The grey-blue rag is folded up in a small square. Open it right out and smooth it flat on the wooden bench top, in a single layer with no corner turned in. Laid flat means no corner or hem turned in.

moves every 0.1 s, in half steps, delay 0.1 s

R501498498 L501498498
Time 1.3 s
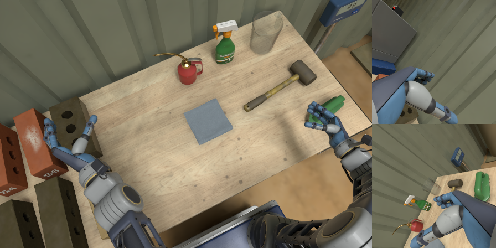C569 R580685327414496551545543578081t513490603i518589604m503590605r489590602e563623242 L429633304492499600600499508081t513510603i518411604m503411605r489410602e507626195

Lm500501500
Li498500500m500516499r500509501
Li496500500m500537488r500536496
Li496500500m501546468r502553473
Li497500500m502534463r502543457
Lr502519463
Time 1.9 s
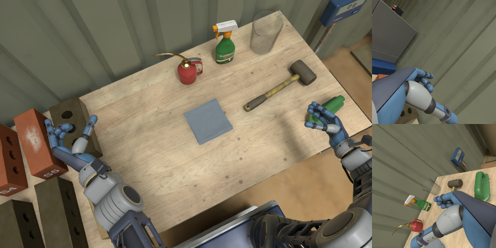C569 R580685327414496551545543578081t513490603i518589604m503590605r489590602e563623242 L429633304492499600600499508062t513510603i514411604m504459576r491464577e507626195

hold
Lm500501494r500501494
Lr500500496
Rm500499500
Ri498500500m500484499r500491501
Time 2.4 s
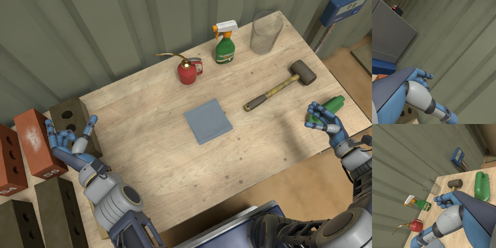C569 R580685327414496551545543578081t513490603i518589604m503589605r489590602e563623242 L429633304492499600600499508061t513511603i513411604m505464563r491467556e507626195

Ri496500500m500463488r500464495
Ri496500500m501453468r502447473
Ri497500500m502466463r502458456
Rr502482464
Rr501497482
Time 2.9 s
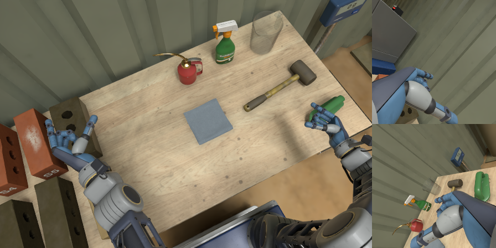C569 R580685327414496551545543578061t513490603i513589604m505537569r491534563e563623242 L429633304492499600600499508061t513511603i513411604m505464563r491467556e507626195

Rm500499494r500499494
Rt500501500i500499500m500500496r500500496 Lt500499500i500501500
R497500501501498498500t500512501i500489501 L507502505499502502500t500488501i500511501
R491502507503494497500t500515501i500485501 L514508514499508504500t500486501i500515501
R481506517505488493500t500514501i500485501r500500499 L529520532495514507500t500486501i500515501
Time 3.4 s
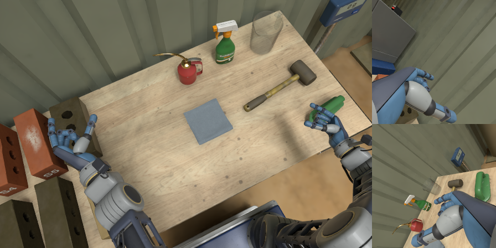C569 R579685328413497549544542580046t513499604i513578605m505537563r491534556e563623243 L430633305495499600600501505046t513501604i513422605m505464563r491467556e505626195

R470508523508484490500t500512500i500487500 L543530552491522512500t500488500i500513500
R463510531509480486500t500513500i500488500 L553538564489526513500t500487500i500512500
R460510534510478484500t500505500i500497500 L559542571488530515500t500488500i500511500
R460512534510476484500t501515498i501487498m500500498r500500498 L561542571488530515500t500490500i500505500
R460512534510476484500t500502500i500496500m500500499r501500500 L562544570488530515500t500499500i500504500
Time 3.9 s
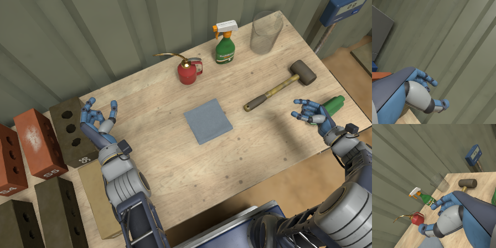C569 R569688335405505532532531590022t513515604i513563605m505537562r491534555e564624255 L445644323518510598597512481019t513483605i513439605m505464563r491467556e496624202

R462514533510476484500t500503500m500500501r500500501 L563546566488532515500t500497500
R463516531510476484500t500507499i500492499m501500500r500501500 L563548561490532516500t500497499i500505499r500500499
R466518530510476484500t501519495i502481495m500500497r500500498 L564552558490532516500t501488497i501512497m500500498r500500498
R466520530512476485500t499498500i499503500m500500501r500499500 L565554554487532517500t500495499i500505499m500500499r500500499
R468520529512476485500i499510502m500500501r500500501 L564554551487532517500t501492498i501508498m500500498r500499498
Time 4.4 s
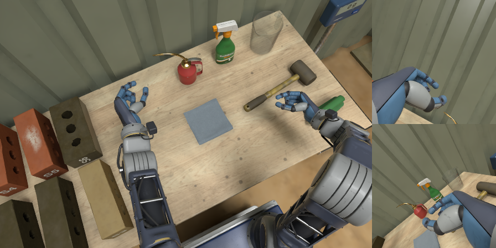C569 R559694344402517511514518597001t513529602i514548603m505537561r492534554e564627269 L463658339543524587585522452006t513475603i514448604m505464561r491467555e493623217

R468520529510476484500t499489502m500500502r500500501 L563556549488532515500t499505502i499493502m500500501r500500501
R471520528510476484500 L564558547488532515500
R473522528510476484500 L561558542488530515500
R475522527510476484500 L559560537488530515500t500503500
R477522528510476484500 L556562533489532517500
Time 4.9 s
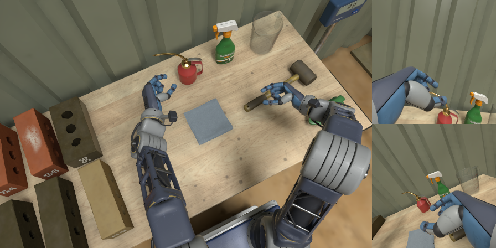C569 R551700351405531492494508599018t512518604i513560606m505537562r492534555e563632281 L480675351561541568564526427014t512479605i513442606m505464562r491467555e493626234

R478522526510476484500 L555562531487532517500
R480522527510476484500 L555562529488532515500
R482520525510476484500 L554562526488532515500
R483518528513476483500 L551564523487532517500
R486512527513476483500 L546562519487530517500
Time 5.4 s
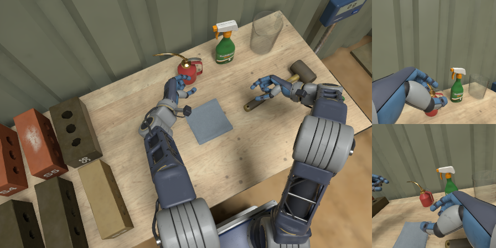C569 R546707359415546475472501596018t512518604i513560606m505537562r492534555e561638292 L495693359570557543535524410015t513480604i513442606m505464562r491467555e493631251

R488506527510476484500 L541560515488530515500
R490500528510476484500 L538560512488532515500
R492500529510476484500 L538560512490532516500
R493504530510476484500 L536560511490532516500
R495514532510476484500 L536564513488532515500
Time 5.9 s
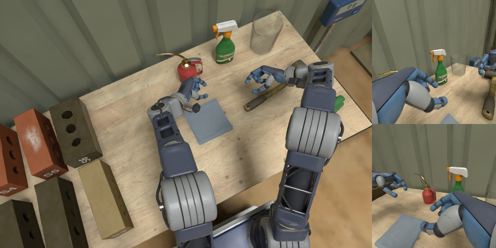C569 R544709367430561462451499587018t512518604i513560606m505537562r492534555e560643300 L505710362569570515504517402015t513480604i513442606m505464562r491467555e493639265

R494532538510476484500 L531570515487530517500
R495554547512478485500 L527576519487530517500
R498570552512478485500 L525580520488530515500
R500576553510478484500 L522580521488530515500
R499566542509482488500e493568553 L517564517491524512500
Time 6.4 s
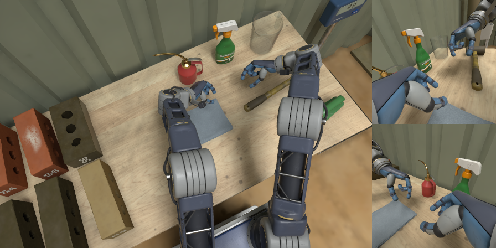C569 R544725379449573455433499574018t512518604i513560606m505537562r492534555e560658314 L512732366559580488475504403015t513480604i513442606m505464562r491467556e495654281

R500546528505488491500 L511544510495516509500
R499522515504492495500 L505522504498508506500
L503508499499504502500
hold
hold
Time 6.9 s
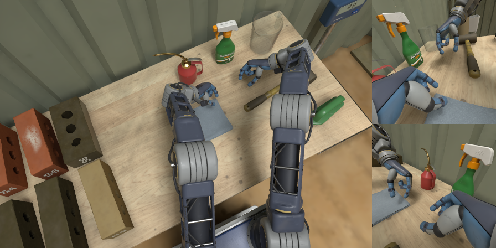C569 R544731384455576454428500570018t512518604i513560606m505537562r492534555e559665319 L514738368554582481467500406015t513480604i513442606m505464562r491467556e495660286

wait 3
R499496496 L501496496
hold
L499496497
hold
hold
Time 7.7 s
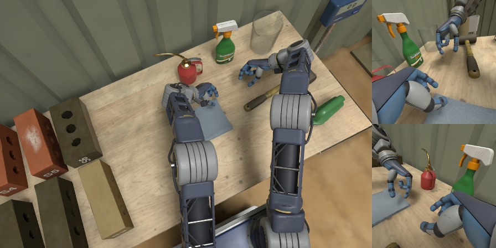C569 R544731384455576454428500570018t512518604i513560606m505537562r492534555e559665319 L514738368554582481467500406015t513480604i513442606m505464562r491467556e495659286

L498516495505500498500
L494534493510500497500
L492542493510500497500
L492540493510500497500
L496532494
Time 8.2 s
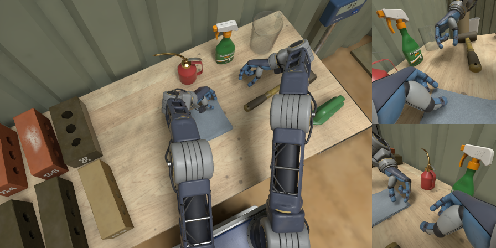C569 R544731384455576454428500570018t512518604i513560606m505537562r492534555e559665319 L512746367556582486467507406015t513480604i513442606m505464562r491467556e492662288

L499520497503500499500
L501508498
L501504498
Lt498500500
Lt497500500
L501502496
L501500496t496500500
Lt497500500i500501499
L499500496t498496500i500505499r500500499
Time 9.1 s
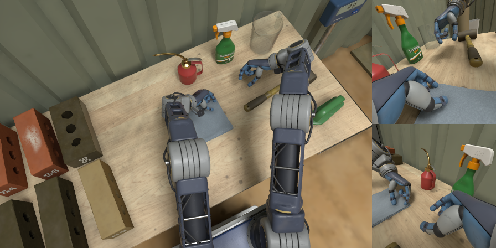C569 R544731384455576454428500570018t512518604i513560606m505537562r492534555e559665319 L512749367556582487467508406014t514480604i513442605m505464562r491467556e492663289

L498500493503500499500t499492498i501509498m500500498r500500498
L499500491t499491498i501510498m500500497r500500497
L499500491504500499500t499492498
L500498494i500504499m500500497r500500498
Lt499497500i500503500r500500498
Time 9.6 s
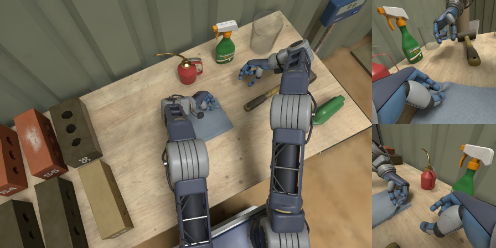C569 R544731384455576454428500570018t512518604i513560606m505537562r492534555e559665319 L512749366557582489467511406000t514470602i514453603m505464559r491467552e491662288

Lt499497500i500503500m500500497r500500498
Lr500500498
Lt500496499i500503499m500500497r500499498
Lt500496499i501504499r500499498
L499496497m500500498r500499498
Lm500499498
Lt500495499i500504499r500499499
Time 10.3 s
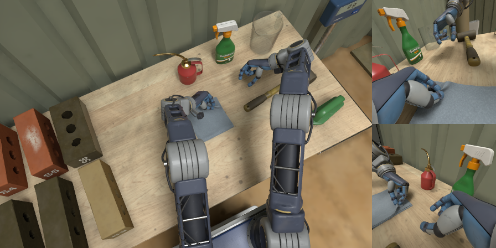C569 R544731384455576454428500570018t512518604i513560606m505537562r492534555e559665319 L511749366557582489467510406000t514468603i514455604m505463553r491465548e491662288

Lm500499499r500499499
Li500505499r500499499
Lt500495498
Lt500494498i501506498
L501498498
hold
Li501506498
hold
L499492496
L498486493t500493498
L490472488
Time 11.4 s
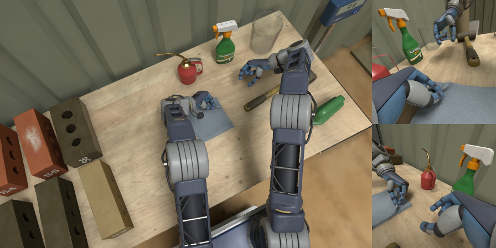C569 R544731384455576454428500570018t512518604i513560606m505537562r492534555e559665319 L511748365557582489467510406000t513468603i514456604m505462553r491464547e491661287

L480458480
L466448466
L453444455
L446442450
L444442450
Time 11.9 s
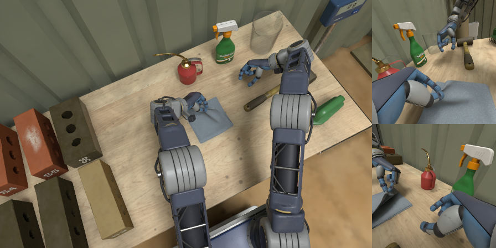C569 R544731384455576454428500570018t512518604i513560606m505537562r492534555e559665319 L502735356557582489467511406000t513468603i514455604m505462553r491464547e488651278

L448434455497506501500
L456426465496512505500
L462416475495516509500
L468408484493520512500
L474404490495524513500
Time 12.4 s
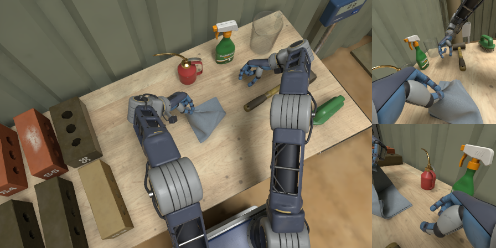C569 R544731384455576454428500570018t512518604i513560606m505537562r492534555e559665319 L490714348550584481457505410000t513468603i514455604m505462553r491464547e486643269

L479408494497524514500
L484414498500524511500
L489418500501524509500
L493424502504522508500
L495430502506522507500
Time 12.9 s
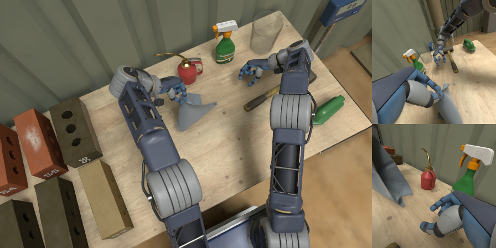C569 R544731384455576454428500570018t512518604i513560606m505537562r492534555e559665319 L485692348536589472438500422000t513468603i514455604m505462553r491464547e485643269

L497444501505518504500
L498460499503512503500
L499478497501508503500
L499492497
L501498498
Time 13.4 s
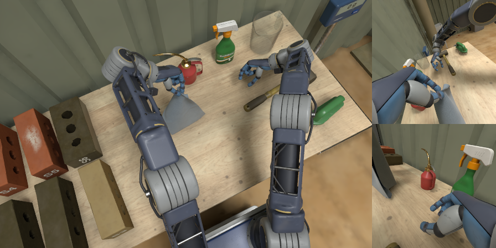C569 R544731384455576454428500570018t512518604i513560606m505537562r492534555e559665319 L484683348530591470430500429000t513468603i514455604m505462553r491464547e483645271

hold
L501498498
hold
hold
hold
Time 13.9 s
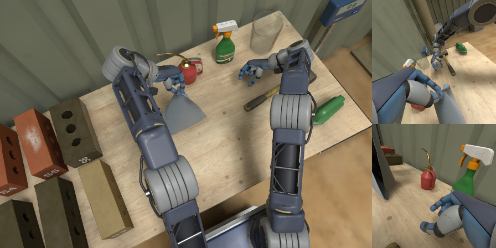C569 R544731384455576454428500570018t512518604i513560606m505537562r492534555e559665319 L484683348530591470430500429000t513468603i514455604m505462553r491464547e483645272

hold
hold
hold
hold
R491500490499502502500t501502501i500499500
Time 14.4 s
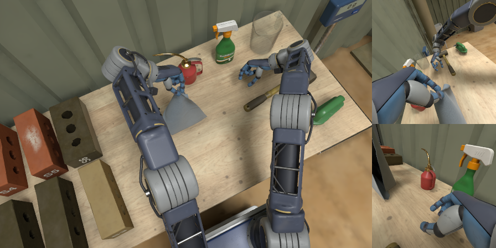C569 R544731384455576454428500570018t512518604i513560606m505537562r492534555e559665319 L484683348530591470430500429000t513468603i514455604m505462553r491464547e483645272

R479504482497504503500t500504500i500496499
R462510469494504504500t500501500i500499500
R449516458493506506500
R441518451493508508500
R440520448492508510500
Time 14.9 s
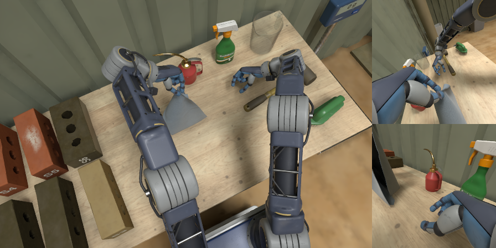C569 R533735375449572453432500573016t512519604i513559605m505537562r492534555e554659315 L484683348530591470430500429000t513468603i514455604m505462553r491464547e483646272

R438520449492508510500
R438518449492508510500
R439518450493508508500e473486486
R444518454493508508500e473490488
R460514464493506506500
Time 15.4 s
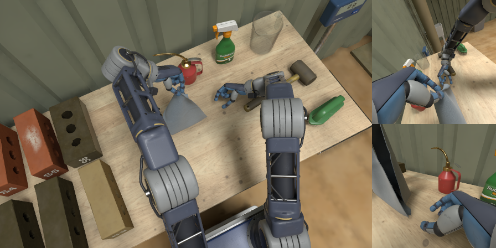C569 R516740362439563452438500578016t512519604i513559606m505537562r492534555e548655311 L484683348530591470430500429000t513468603i514455604m505462553r491464547e483646272

R475508476
R486502486499500502500
hold
hold
hold
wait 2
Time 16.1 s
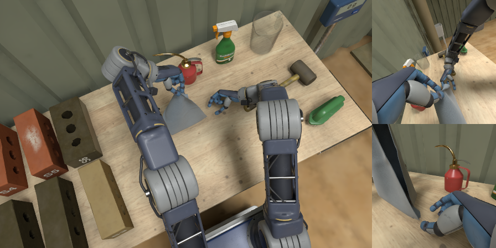C569 R513741359438562452439500579016t512519604i513559606m505537562r492534555e546654310 L484683348530591470430500429000t513468603i514455604m505462553r491464547e483646272

R502498501
hold
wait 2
R481506482500512500500
R460514468500524500500
R452516461500528500500
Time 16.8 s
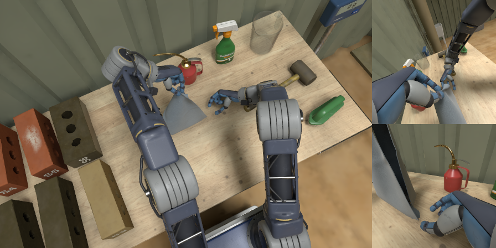C569 R510742358435561455443500582016t512519604i513559606m505537562r492534555e545652308 L484683348530591470430500429000t513468603i514455604m505462553r491464547e483646272

R458514463500526500500
R475508476500516500500
R491502490500506500500
hold
Rt500505500i500495500
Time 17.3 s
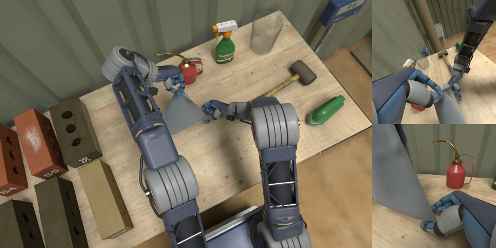C569 R502745352429561466457500590016t512519604i513559606m505537562r492534555e542649305 L484683348530591470430500429000t513468603i514455604m505462553r491464547e483646272

hold
Ri500495500
Rt500503499i500496499
Rt501506499i501493498m500500497r500500498
R499500497t500503500i500496500m499500500r500500501
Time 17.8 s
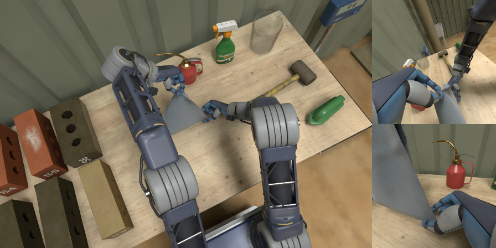C569 R502745352429561466457500590007t513525604i513553605m505537562r492534555e542649305 L484683348530591470430500429000t513468603i514455604m505462553r491464547e483646272

Rt500502501m500500501r500500501
Rt500498501i500502501
Rt500504499i500496499m500500499r500500499
Rt500501500i500499500m499500500r499500500
Rt500505499i500496499m500500499r500500499
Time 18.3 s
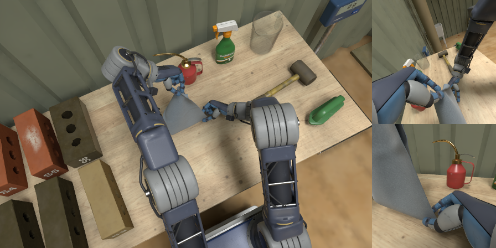C569 R502745352429561466457500590001t513529604i513548605m505537562r492534555e542649305 L484683348530591470430500429000t513468603i514455604m505462553r491464547e483646272

Rt499503501i500497501m500500501r500500501
Rt500503500
Rt500504500i501495500
Rt500505500
Ri501493498
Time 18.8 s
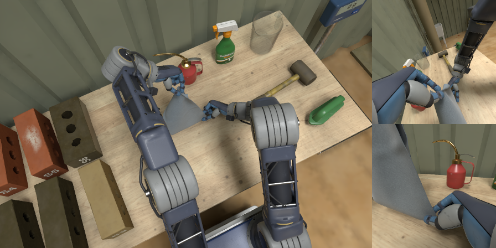C569 R502745352429561466457500590000t513533605i514545606m505536563r492534556e542649305 L484683348530591470430500429000t513468603i514455604m505462553r491464547e483646272

R498498499t500506500
Rt500507499i500497499
Rt500508498i501493498m500500499r500500499
Rt501512496i502489496m500500497r500500497
hold
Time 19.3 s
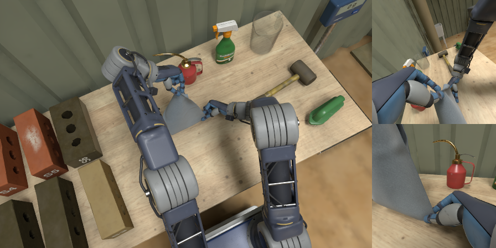C569 R502745352429561466457500590000t512533606i514544606m505537561r492534555e542649305 L484683348530591470430500429000t513468603i514455604m505462553r491464547e483646272

Ri502489496m500500497r500500497
Rm500500497r500500498
R501498498r500500498
Rt502512496m500500497r500500498
Rr500500498
Rm500500498r500500498
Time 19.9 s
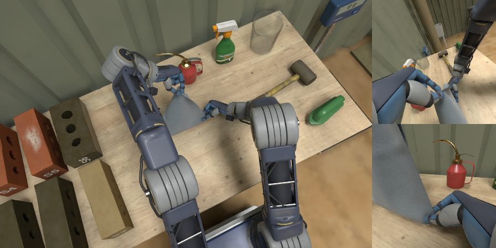C569 R502745352429561466457500590000t511533606i514543606m505537556r492534551e542649305 L484683348530591470430500429000t513468603i514455604m505462553r491464547e483646272

Rm500500498r500501498
Rm500501498
Rr500501499
Rr500501499
hold
R504494495 L500496494500498500500
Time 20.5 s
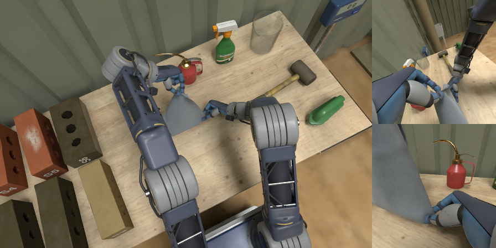C569 R502745352429561466457500590000t511534605i514543606m505538554r492535548e542649305 L484683348530591470430500429000t513468603i514455604m505462553r491464547e483646272

R509486488501500496500 L495494483501492498500
R516472480504500495500 L491488467501484498500
R524456470505500491500 L488482446501476498500
R532446460506500489500 L484480432499468497500
R535438456506500489500 L481478425499464496500
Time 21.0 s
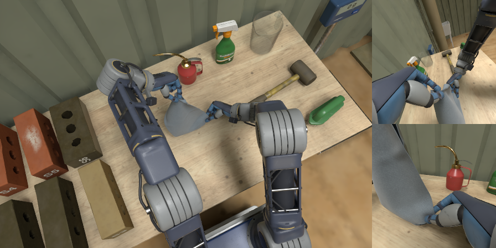C569 R507737346433567468457500590000t511534605i514543606m505538554r492536548e545641295 L482680338537590476444501417000t513468603i514455604m505462553r491464547e486636258

R536436454505500487500 L480478422499464496500t501493498
R536436454505500487500 L480478422499464497500
R534432455507500488500 L480480422499464497500
R532426454507500488500 L481482423501464498500i501507498
R528420453505498487500 L480486422501464498500i501507497
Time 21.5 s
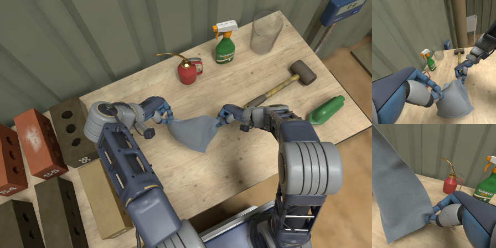C569 R516720335441576472457500590000t511534605i514543606m505538554r492536548e552628270 L476676318546588490475502403000t513468604i514455605m505462553r491464547e490625231

R524416451505498487500 L480488422499464497500t501492497
R524416451507500488500 L481490425499464496500i501507497
R525416449507500488500 L481490423499464496500
R521418448504500489500 L481492423499464497500t501492498
R515422448504500489500 L481496423499462497500
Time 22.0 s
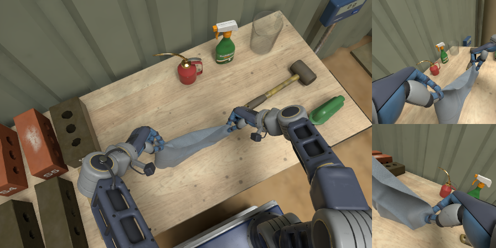C569 R523698322450583476457500590000t511534605i514543606m505538554r492536548e562623239 L471673299550587506508502400000t512467603i514455605m505462553r491464547e494624204

R508428443505500487500 L481500423499462497500
R503432439507500488500 L481502423499464497500
R499436440507500488500 L483506424499466497500i501508497e554520435
R496440441504498489500 L484508426499466496500e572518456
R497448450503498491500 L485506437499470497500e571516475
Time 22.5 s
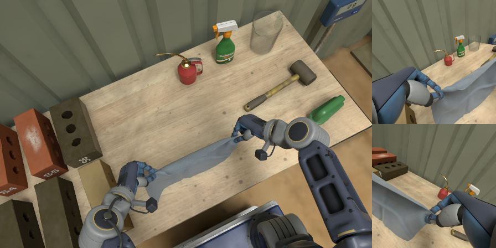C569 R524681307460590481457500590000t511534605i514543606m505538554r492536548e567628214 L466675279548585522541501409000t512467604i514455605m505462553r491464547e506629185

R499462463503500492500 L491504456498480499500e552512487
R499478478 L494502475500488500500e530508494
R500490489501500498500 L498500489
hold
hold
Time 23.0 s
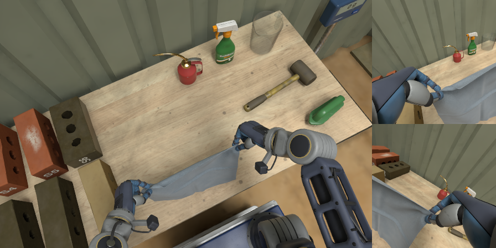C569 R524676301463591483457500590000t511534605i514543606m505538554r492536548e567631207 L464676273546585527551500414000t512467604i514455605m505462553r491464547e514630183

hold
hold
hold
hold
hold
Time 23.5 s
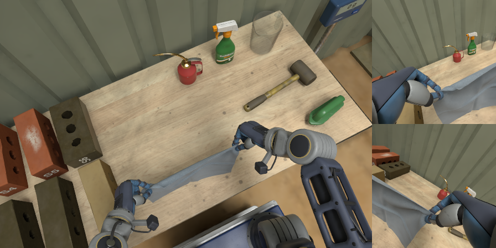C569 R524676301463591482457500590000t511534605i514543606m505538554r492536548e567631207 L464675273546585527551500414000t512467604i514455605m505462553r491464547e514630183

hold
hold
hold
hold
hold
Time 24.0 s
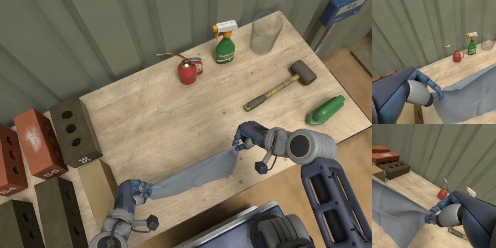C569 R524676301463591482457500590000t511534605i514543606m505538554r492536548e567631207 L464675273546585527551500414000t512467604i514455605m505462553r491464547e514630183

hold
hold
hold
hold
hold
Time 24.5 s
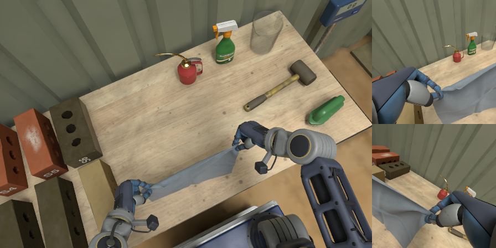C569 R524676301463591482457500590000t511534605i514543606m505538554r492536548e567631207 L464675273546585527551500414000t512467604i514455605m505462553r491464547e514630183

hold
hold
hold
hold
hold
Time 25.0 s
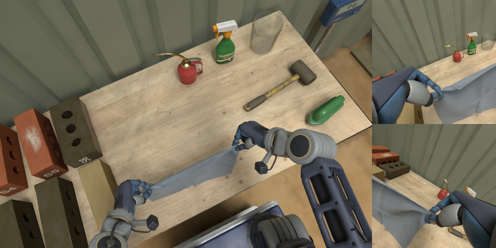C569 R524676301463591482457500590000t511534605i514543606m505538554r492536548e567631207 L464675273546585527551500414000t512467604i514455605m505462553r491464547e514630183

hold
hold
hold
hold
Le510498512
Le518496521
